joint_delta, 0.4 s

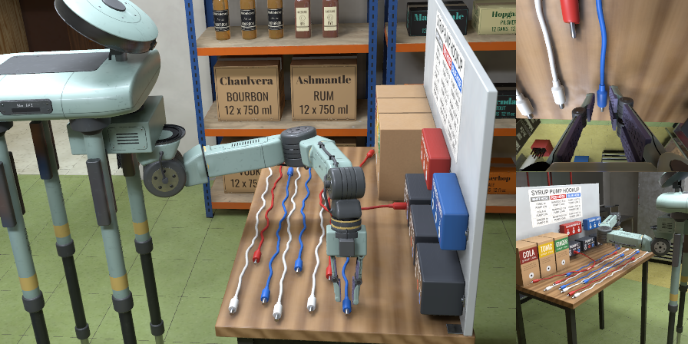R joints -12 96 81 92 -98 -87 12, 673 -356 36, -1 -21 -98, 100 -5 0, 24. Torso joints 608. Base. Camera 581 -1541 889, -6 90 -42, 100 5 -5

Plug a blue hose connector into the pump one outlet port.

R496492510508507511499500 B500500500
